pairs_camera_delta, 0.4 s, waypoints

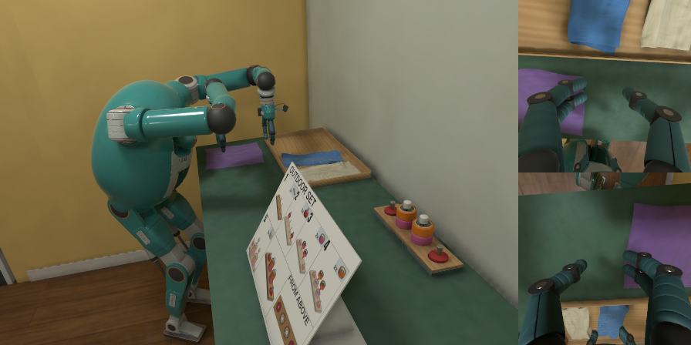R -149 -111 1483, 8 89 45, -18 -43 89, 51, tips 0 -35 146, 12 34 147, -12 34 147. L 47 -141 1508, 9 89 44, 18 42 -89, 51, tips 0 35 146, 12 -33 147, -12 -33 146. Base. Camera 667, -9 -90 -43

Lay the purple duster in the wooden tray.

R: position x=+0 y=+0 z=+1 grip=+1 thumb thumb_x=+0 thumb_y=+0 thumb_z=+0 index index_x=+0 index_y=+0 index_z=+0 middle middle_x=+0 middle_y=+0 middle_z=+0 | L: position x=+0 y=+0 z=+1 grip=+1 thumb thumb_x=+0 thumb_y=+0 thumb_z=+0 index index_x=+0 index_y=+0 index_z=+0 middle middle_x=+0 middle_y=+0 middle_z=+0 | base forward=-11 left=+13 turn_left=+0.0
